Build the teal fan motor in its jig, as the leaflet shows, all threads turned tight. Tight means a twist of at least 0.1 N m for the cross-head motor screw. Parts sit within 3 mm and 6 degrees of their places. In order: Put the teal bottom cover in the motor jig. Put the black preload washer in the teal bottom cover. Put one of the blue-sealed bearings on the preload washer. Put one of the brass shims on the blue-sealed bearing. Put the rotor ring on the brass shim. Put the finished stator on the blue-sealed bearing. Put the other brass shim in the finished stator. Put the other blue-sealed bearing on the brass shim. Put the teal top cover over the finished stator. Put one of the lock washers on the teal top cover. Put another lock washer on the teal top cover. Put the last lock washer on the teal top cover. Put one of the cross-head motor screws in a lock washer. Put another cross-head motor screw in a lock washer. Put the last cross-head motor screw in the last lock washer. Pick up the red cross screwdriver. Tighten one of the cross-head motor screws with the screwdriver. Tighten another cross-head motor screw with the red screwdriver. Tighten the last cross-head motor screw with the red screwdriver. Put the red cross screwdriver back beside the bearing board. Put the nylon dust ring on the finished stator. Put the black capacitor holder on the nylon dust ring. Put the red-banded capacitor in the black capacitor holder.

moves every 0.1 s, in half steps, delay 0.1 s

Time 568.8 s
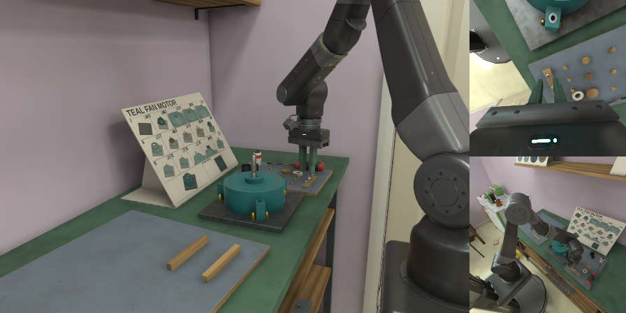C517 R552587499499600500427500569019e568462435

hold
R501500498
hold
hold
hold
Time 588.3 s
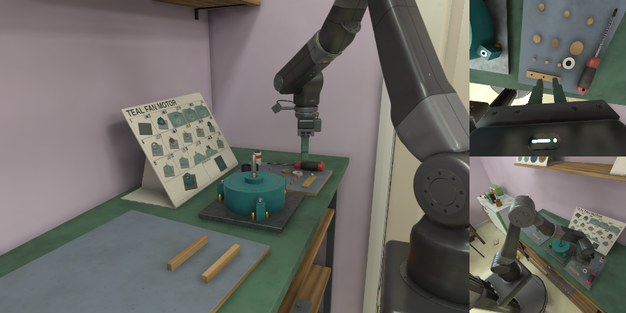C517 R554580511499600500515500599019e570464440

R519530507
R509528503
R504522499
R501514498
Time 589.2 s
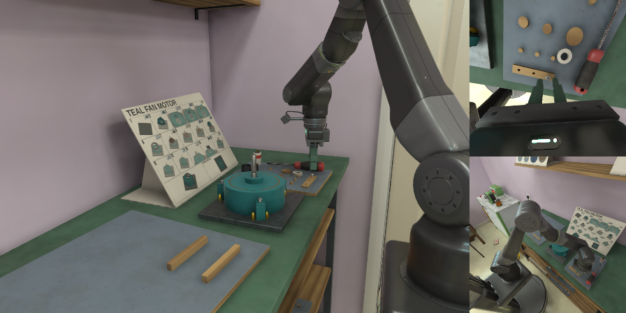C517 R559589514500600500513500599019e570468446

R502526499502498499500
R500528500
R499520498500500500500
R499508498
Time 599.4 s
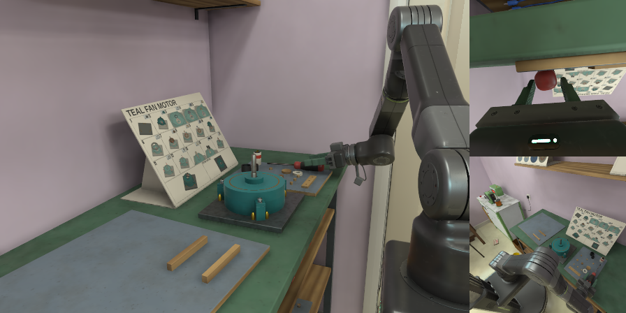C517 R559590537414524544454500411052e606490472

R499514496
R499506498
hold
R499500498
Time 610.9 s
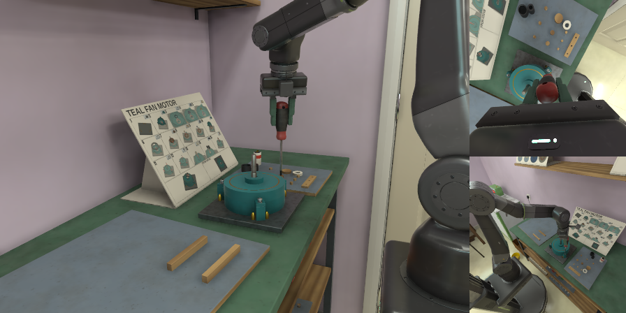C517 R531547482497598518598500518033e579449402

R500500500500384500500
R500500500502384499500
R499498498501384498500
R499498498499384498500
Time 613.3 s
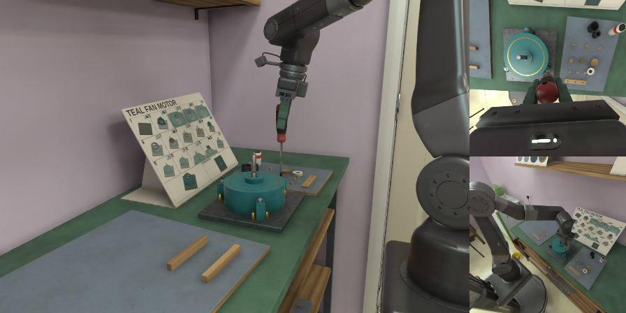C517 R531548482482598506528499596033e580449404

R502502499498612501500
R501504498498612501500
R501502498498614501500
R501502498498616501500
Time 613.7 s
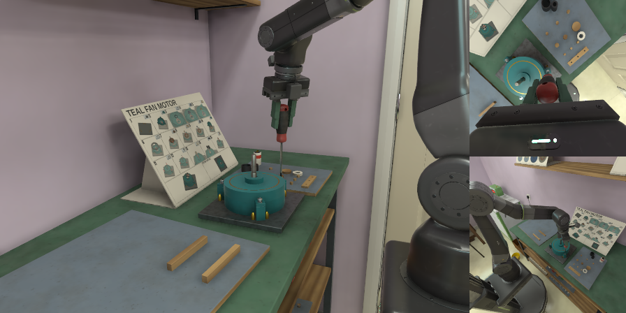C517 R531548482494598518594500533033e579449402

R501502498498618501500
R501504498500618500500
R501504496501618502500
R501504496501618502500
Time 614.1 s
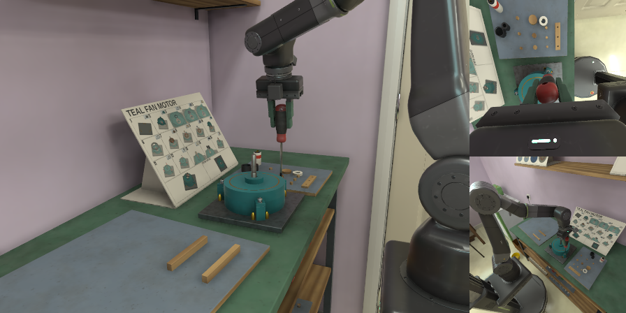C517 R531548482510598516586500449033e574450406

R501504498501618502500
R499502498501616502500
R499502498501616502500
R499504498501616502500
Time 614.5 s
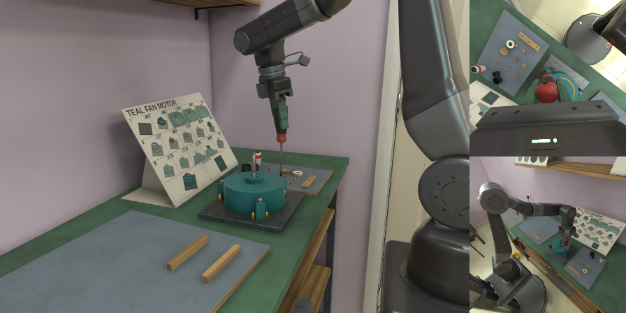C517 R531548482518598503516500401033e569453411

R501502498501596502500
R499502498501570502500
R499502498501540502500
hold
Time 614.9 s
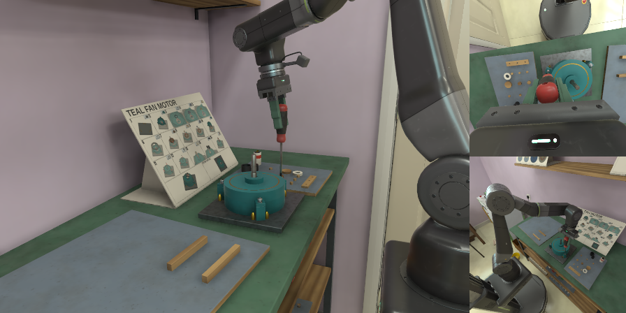C517 R531548482515598491448500414033e567454415

hold
R501494498500490500500
R501486498500478500500
R501486498500464500500
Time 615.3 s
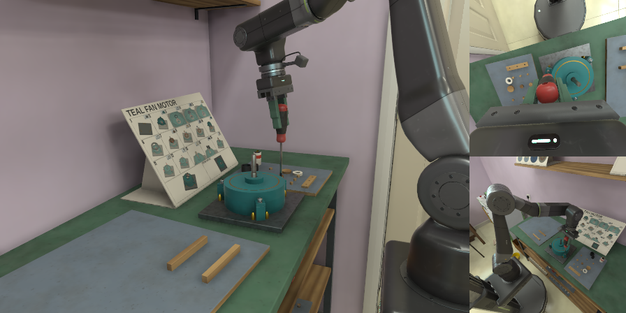C517 R531548482515598490445500417033e567454415

R501492498500448500500
R501498498500420500500
R502498499500398500500
R502498499500388500500
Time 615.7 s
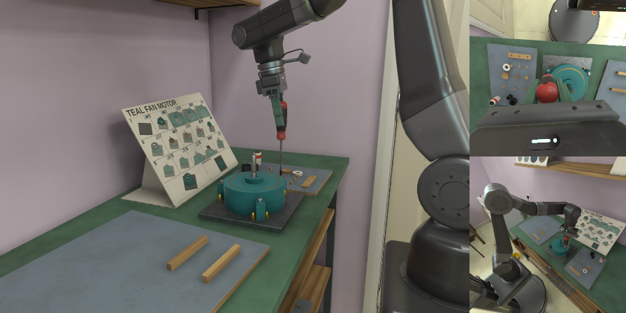C517 R531547482518598497483500402033e568453413

R501498498500386500500
R501500498500384500500
R502498499500384500500
R500498500500384500500
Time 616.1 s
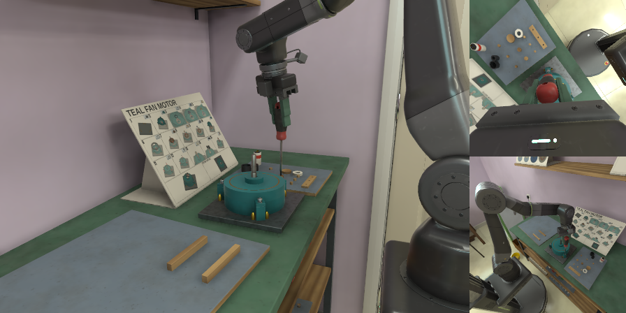C517 R531547482514598511562500422033e572451407

R500498500500384500500
R499498498500386500500
R501498498500386500500
R499498498500384500500
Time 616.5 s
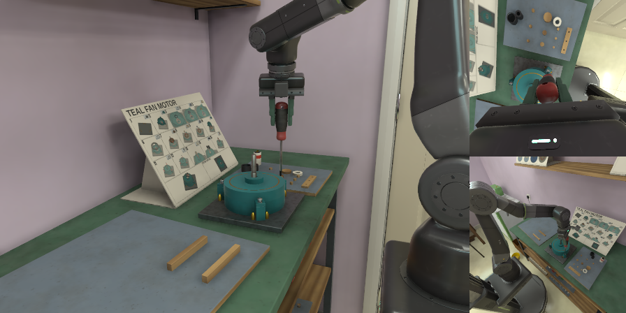C517 R531547482501598518600500497033e578449403

R499500498502384499500
R500500500501384498500
R499498498499384498500
R499498498499384498500
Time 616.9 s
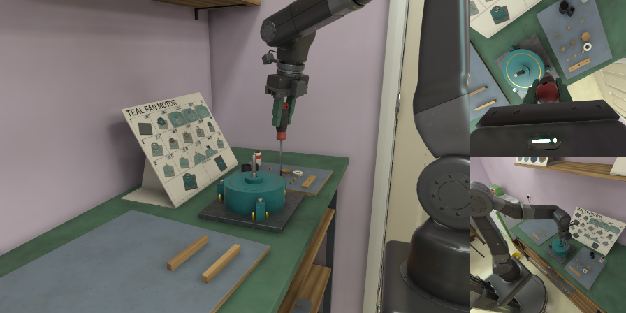C517 R531547482487598513568499574033e580449402

R499500498500384500500
R499500498500384500500
R501498498500384500500
R501498496500384500500
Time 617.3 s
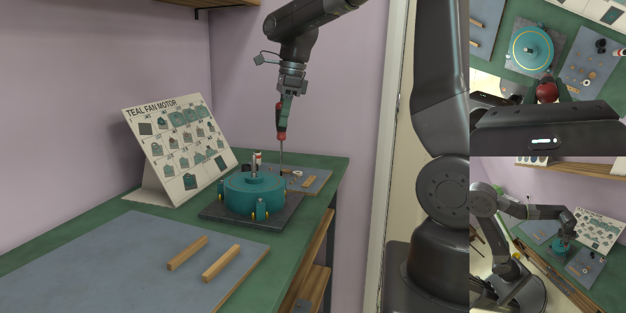C517 R530547482482598498488499599033e578450407

R501500498500390500500
R501500498500412500500
R501498498500438500500
R501500496502466501500
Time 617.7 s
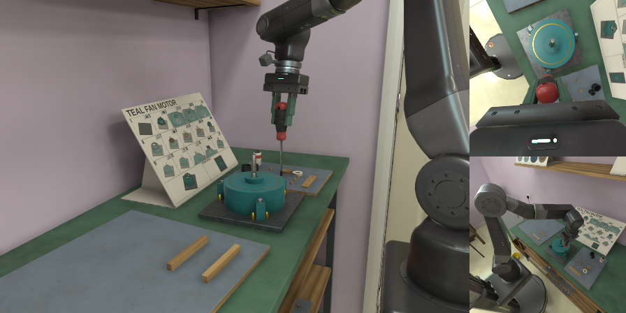C517 R531547482488598487426500567033e575452413

R501502498
R501506498
R501508498500504500500
R499506498500524500500
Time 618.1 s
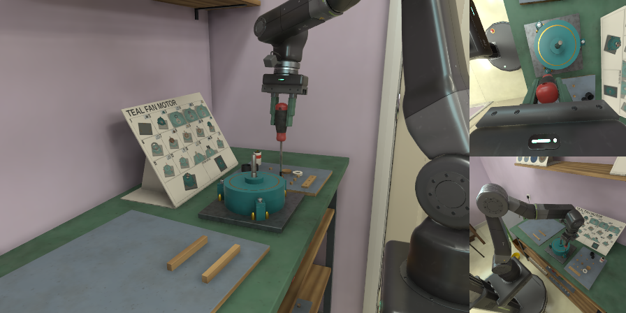C517 R531548482490598485413499550033e574452414

R500502500500548500500
R500502500500580500500
R500502500500606500500
R500502500500616500500
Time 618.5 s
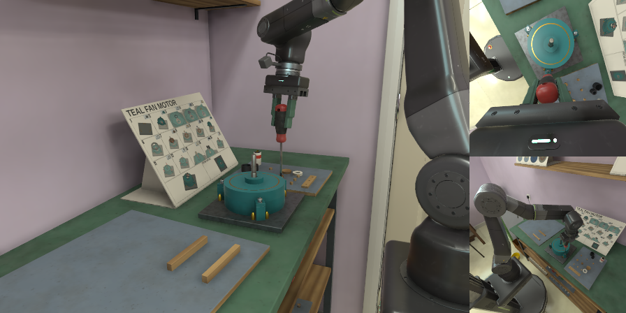C517 R530548482486598489435499576033e575452412

R502502499500618500500
R502502499500618500500
R502504499500618500500
R500504500499616498500
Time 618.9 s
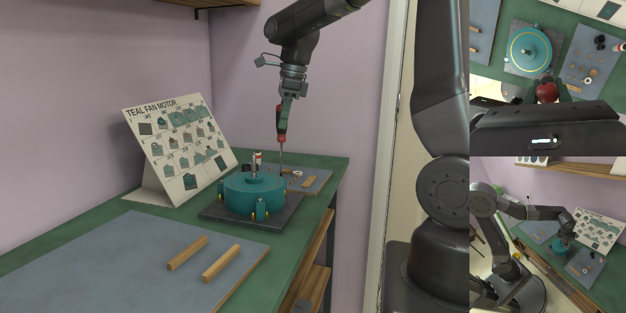C517 R531549482481598504517499599033e579449406

R502502499498614501500
R502502499498612501500
R501502498498612501500
R501502498498614501500
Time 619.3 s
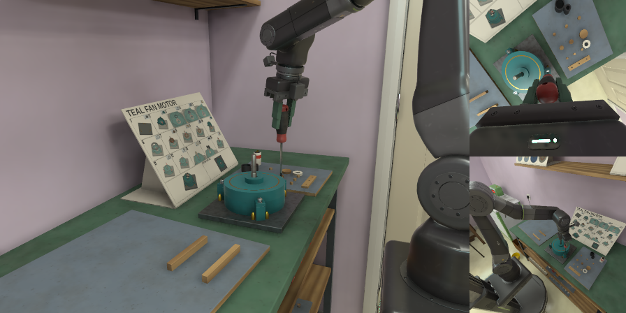C517 R531549482491598517585499552033e580449402

R501502498498616501500
R501502498498616501500
R501504498501618502500
R503504495501618502500
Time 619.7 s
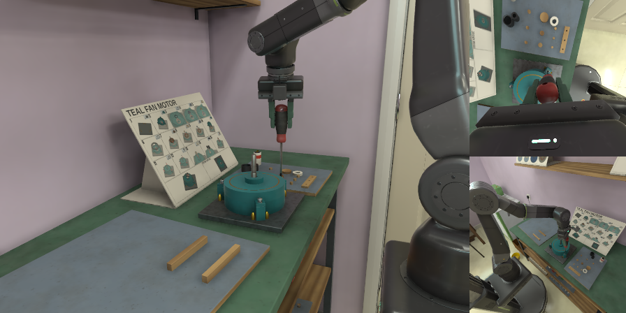C517 R531549482506598518595499470033e575450405

R501504496501618502500
R501504498501618502500
R501504498501616502500
R501504498501616502500
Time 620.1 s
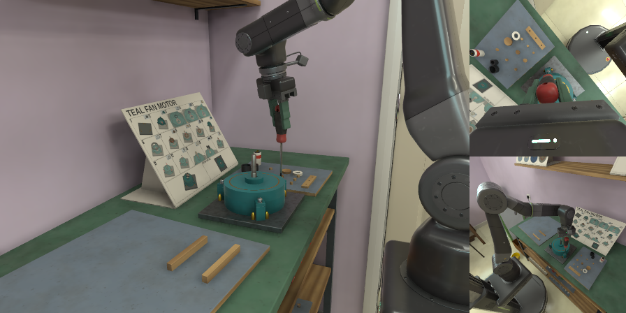C517 R531549482517598507537500407033e570452410

R499504498501616502500
R499502498500596500500
R499502498500570500500
R501502498502540501500
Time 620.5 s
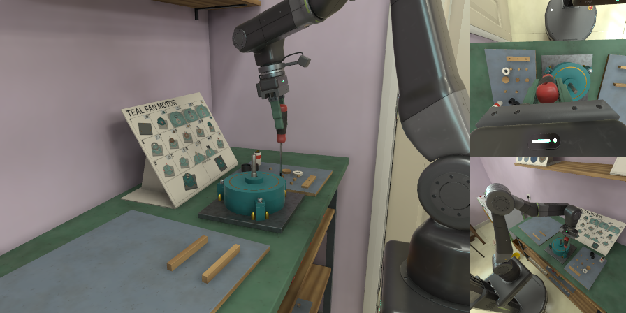C517 R531549482517598492459500409033e567454415

hold
hold
R499502498
hold
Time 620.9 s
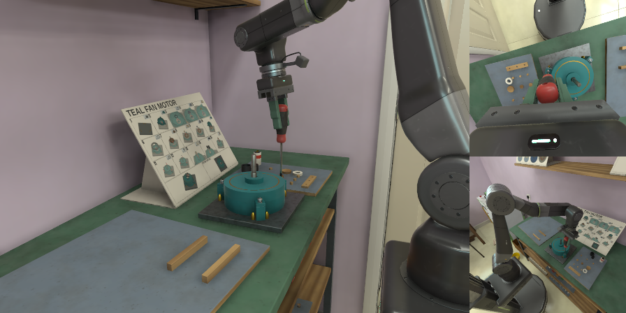C517 R531549481515598490443500418033e567454415

R499496498500492500500
R502486499500482500500
R502484499500466500500
R501492498500452500500
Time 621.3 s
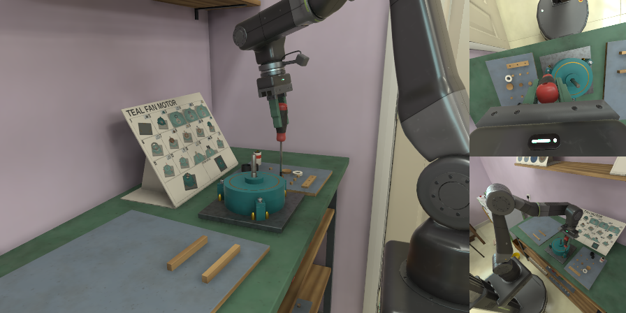C517 R531548482516598491448500415033e568454415

R501498498500426500500
R502498499500402500500
R502498499500390500500
R502498499500386500500
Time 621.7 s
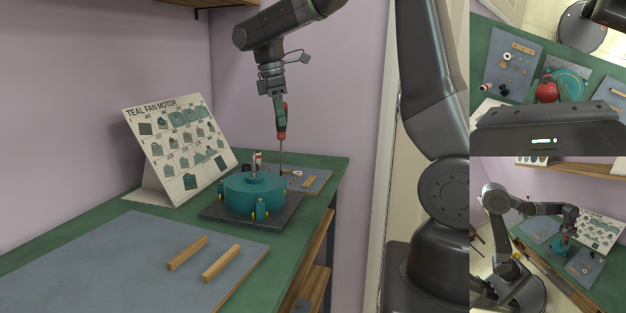C517 R531547482518598502509500400033e569453412

R502498499500384500500
R500498500500384500500
R499500498500384500500
R499498498500384500500
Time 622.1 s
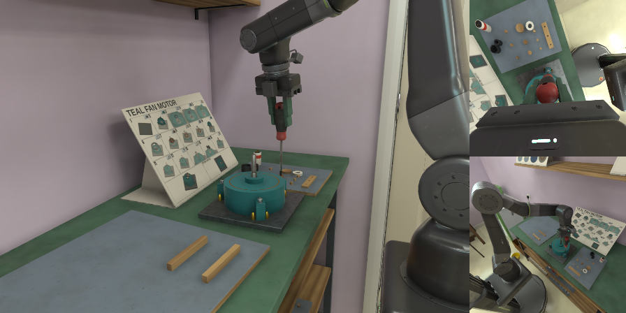C517 R531547482511598515582500442033e573451406

R499498498500386500500
R499498498499386498500
R500498500501384498500
R499500498502384499500
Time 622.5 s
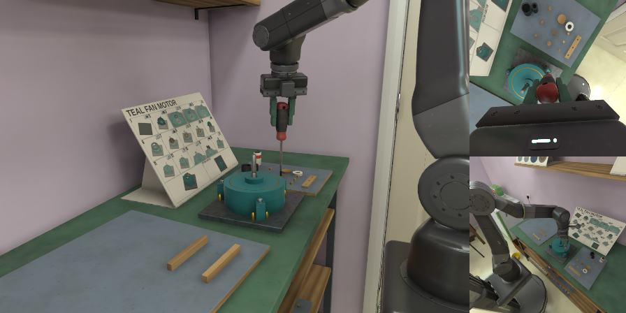C517 R531547482496598518597499524033e578449403

R499500498500384500500
R499498498499384498500
R499498498499384498500
R499498498500384500500
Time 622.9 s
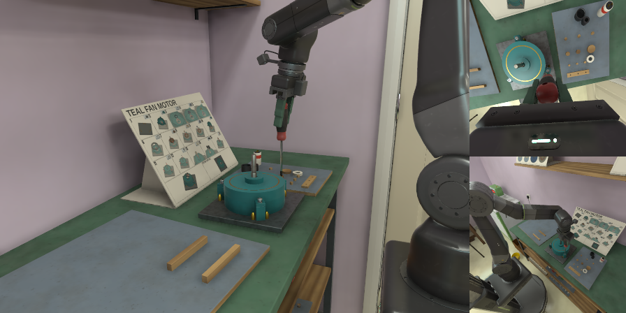C517 R530547482484598509545499590033e580449403

R501500496500384500500
R501500496500384500500
R499498496500384500500
R501498498502386499500
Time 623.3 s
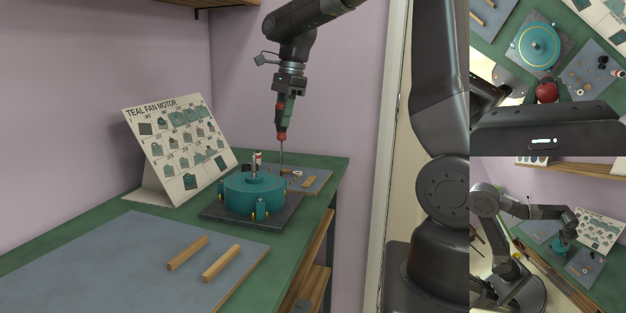C517 R530547482483598493461499592033e578450409

R501500498500406500500
R501500498500432500500
R501500498500462500500
R501500498
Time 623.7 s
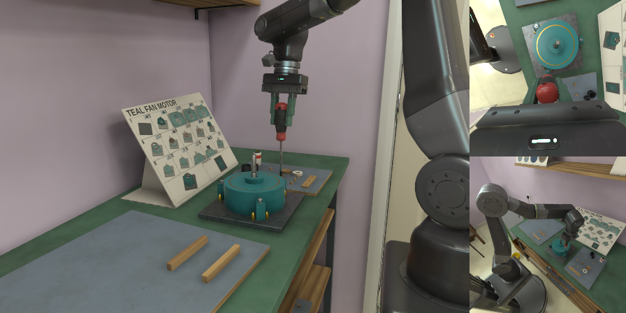C517 R530547482490598485415499552033e574452414

R501504498
R501508498
R501508498500518500500
R501504498500542500500
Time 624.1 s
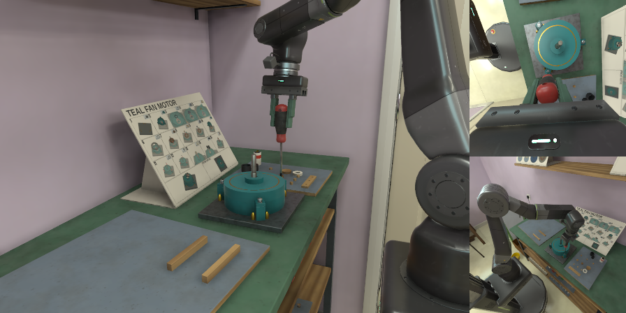C517 R530549481490598485413499550033e574453414

R499502498502574499500
R500502500500602500500
R500502500500616500500
R502502499500618500500
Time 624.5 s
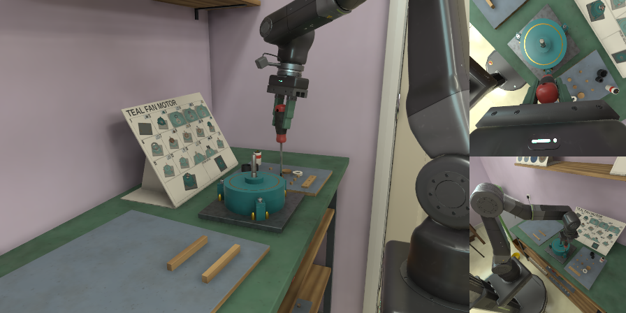C517 R530549482484598492449499586033e576451411

R500502500500618500500
R502502501500618500500
R502502499498616501500
R502502499498614501500
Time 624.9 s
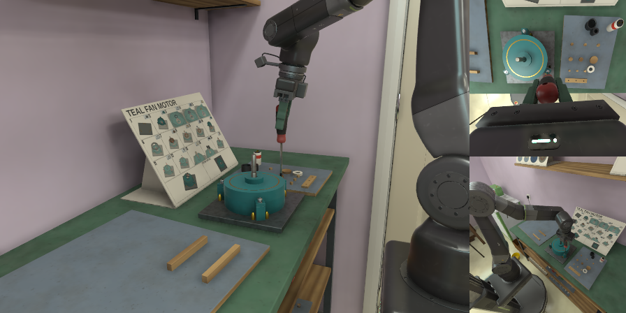C517 R530549482483598510544499590033e580449405

R502502499498612501500
R502502499498612501500
R502502499498614501500
R501502498498614501500
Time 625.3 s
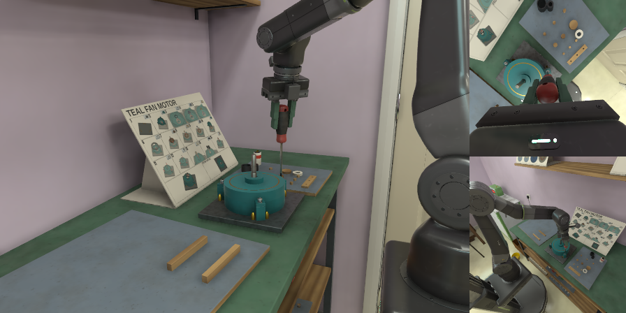C517 R531549482496598519596499527033e579449403

R503502497500616500500
R503502497500618500500
R503502497499618502500
R501502498501618502500
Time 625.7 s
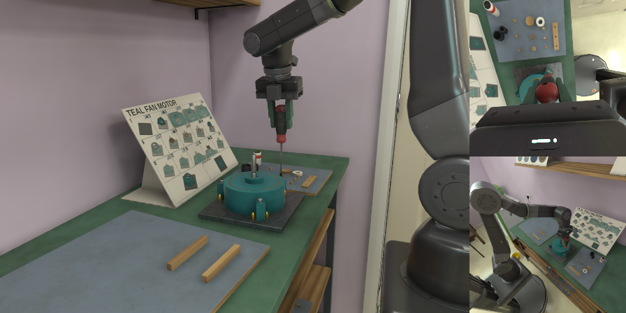C517 R531549482511598515583499444033e574450405

R501502496501618502500
R501502496501618502500
R501502496501618502500
R499502496501616502500
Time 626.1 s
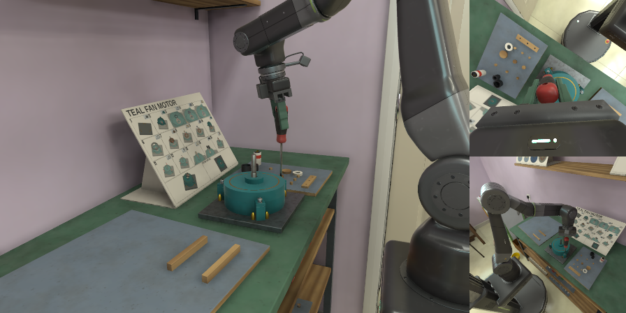C517 R531549482518598504521500402033e569453411

R499502498501600502500
R499502498500574500500
R499502498500544500500
R501502498502518501500
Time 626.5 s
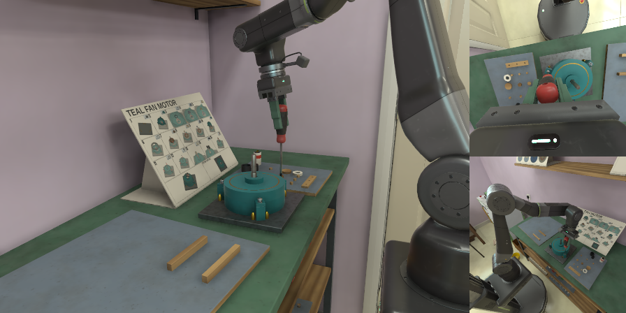C517 R531549482516598490451499413033e567454416

R501502498
hold
R499502498500500500500
R499498498500494500500
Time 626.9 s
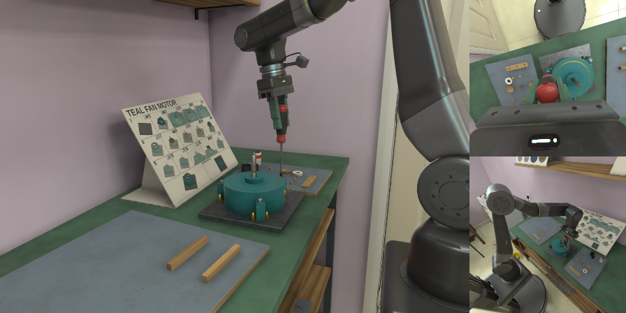C517 R531549481515598490443500418033e567454416

R501488498500484500500
R501486498501470502500
R501490498501456502500
R504496499500432500500
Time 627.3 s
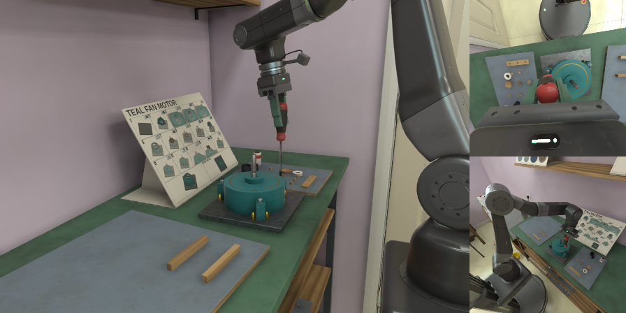C517 R531547482516598492457500410033e568454415

R502498499500404500500
R502498499500390500500
R502498499502386499500
R500498500502386499500
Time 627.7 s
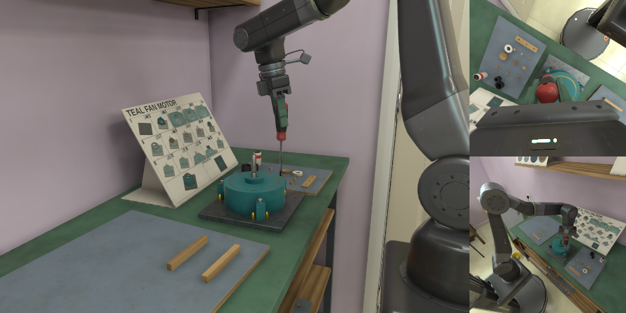C517 R531547482518598502516499401033e569453411

R500498500500384500500
R500498500500384500500
R500498500500384500500
R499498498499384498500
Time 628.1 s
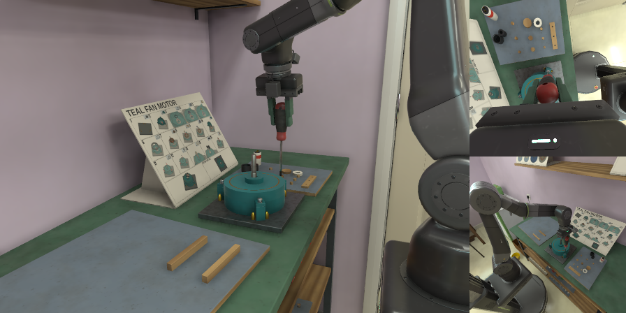C517 R531547482508598517591500458033e574450405

R499498498499386498500
R498498501500386500500
R499500498500384500500
R499500498502384499500
